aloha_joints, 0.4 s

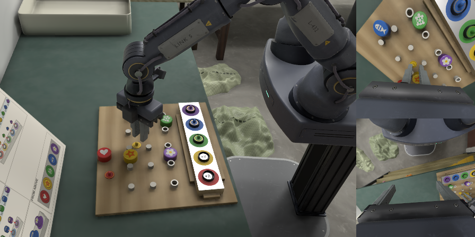R joints -14 6 28 107 -18 81 46, 312 -85 306, 0 0 -100, 0 100 0, 110. L joints -6 49 -22 79 -4 51 49, 556 271 54, -1 0 -100, -81 58 0, 17. Torso joints 528. Base. Camera 491 890 679, -4 -74 -67, -100 -2 7
[-0.112, 0.860, -0.382, 1.387, -0.077, 0.889, 0.860, 0.15, -0.238, 0.113, 0.481, 1.872, -0.317, 1.416, 0.811, 1.00, 0.528, 0.000, 0.000, 0.000]

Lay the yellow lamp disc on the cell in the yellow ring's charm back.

[-0.104, 0.885, -0.377, 1.341, -0.073, 0.904, 0.858, 0.15, -0.238, 0.113, 0.481, 1.872, -0.317, 1.417, 0.811, 1.00, 0.528, 0.000, 0.000, 0.000]
